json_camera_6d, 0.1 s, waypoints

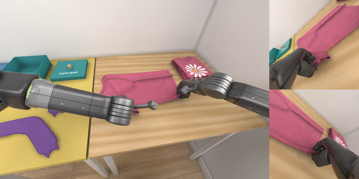R 240 38 611, -4 65 76, -18 -75 64, 0, tips 16 47 118, 20 60 123, 4 60 123, -13 62 122, -27 64 109. L -48 109 533, -3 67 74, 17 73 -66, 0, tips 17 -47 117, 20 -62 123, 4 -62 123, -13 -66 122, -28 -68 109. Base. Camera 479, 3 -68 -73
{"right": {"position": [0.240, 0.038, 0.611], "rotation": [-0.983, 0.109, -0.146, -0.178, -0.750, 0.637], "gripper": 0.000, "thumb": [0.016, 0.047, 0.118], "index": [0.020, 0.060, 0.123], "middle": [0.004, 0.060, 0.123], "ring": [-0.013, 0.062, 0.122], "little": [-0.027, 0.064, 0.109]}, "left": {"position": [-0.048, 0.109, 0.533], "rotation": [0.985, -0.106, 0.137, 0.171, 0.732, -0.660], "gripper": 0.000, "thumb": [0.017, -0.047, 0.117], "index": [0.020, -0.062, 0.123], "middle": [0.004, -0.062, 0.123], "ring": [-0.013, -0.066, 0.122], "little": [-0.028, -0.068, 0.109]}, "base": [0.000, 0.000, 0.000]}

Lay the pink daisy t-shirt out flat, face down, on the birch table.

{"right": {"position": [0.241, 0.039, 0.612], "rotation": [-0.984, 0.112, -0.141, -0.177, -0.759, 0.627], "gripper": 0.000, "thumb": [0.018, 0.059, 0.113], "index": [0.020, 0.049, 0.119], "middle": [0.004, 0.056, 0.122], "ring": [-0.013, 0.059, 0.122], "little": [-0.028, 0.061, 0.109]}, "left": {"position": [-0.048, 0.110, 0.534], "rotation": [0.985, -0.106, 0.138, 0.171, 0.726, -0.666], "gripper": 0.000, "thumb": [0.017, -0.046, 0.120], "index": [0.020, -0.056, 0.123], "middle": [0.004, -0.061, 0.124], "ring": [-0.013, -0.061, 0.122], "little": [-0.027, -0.063, 0.109]}, "base": [0.000, -0.001, 0.000]}
